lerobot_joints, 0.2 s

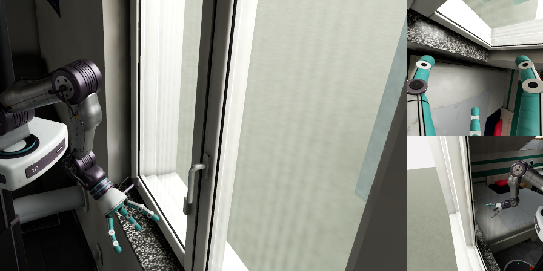R joints 9 52 139 -62 45, 474 -67 344, 76 -13 -63, 33 -77 55, 119, tips 0 -69 123, 59 34 124, -59 34 123. Torso joints 921. Camera 871 -893 1166, -24 83 -50, 94 32 7
{"j1.pos": 9.3, "j2.pos": 52.0, "j3.pos": 138.9, "j4.pos": -61.7, "j5.pos": 44.6, "grip.pos": 100, "thumb_x.pos": 0.0, "thumb_y.pos": -68.6, "thumb_z.pos": 123.2, "index_x.pos": 59.0, "index_y.pos": 34.0, "index_z.pos": 123.5, "middle_x.pos": -59.2, "middle_y.pos": 34.2, "middle_z.pos": 123.3, "t1.pos": 921.1}

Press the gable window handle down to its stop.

{"done": true}
